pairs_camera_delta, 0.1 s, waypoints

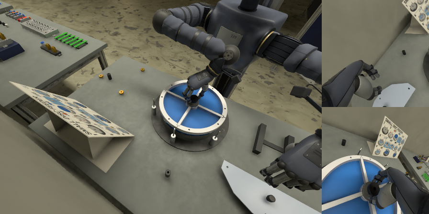R 153 -41 667, -1 60 80, -97 20 -16, 33, tips 15 23 124, 24 71 125, 6 71 125, -10 43 56, -22 42 51. L 289 164 380, -1 60 80, 79 -49 38, 24, tips 15 -27 125, 24 -66 126, 6 -66 125, -10 -40 66, -22 -39 60. Base. Camera 641, 1 -60 -80

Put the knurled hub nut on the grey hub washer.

R: position x=+0 y=+0 z=+0 rotation rx=+0.2 ry=+6.1 rz=+9.1 grip=+3 thumb thumb_x=+0 thumb_y=-2 thumb_z=+0 index index_x=+1 index_y=+2 index_z=+0 middle middle_x=+0 middle_y=+3 middle_z=+0 ring ring_x=+0 ring_y=-1 ring_z=+0 little little_x=+1 little_y=+0 little_z=+0 | L: position x=+0 y=+0 z=+0 rotation rx=+0.4 ry=-0.2 rz=-0.3 grip=+1 thumb thumb_x=+0 thumb_y=+0 thumb_z=+0 index index_x=+0 index_y=+0 index_z=+0 middle middle_x=+1 middle_y=+0 middle_z=+0 ring ring_x=+0 ring_y=+0 ring_z=+0 little little_x=+0 little_y=+0 little_z=+0 | base forward=+0 left=+0 turn_left=+0.0
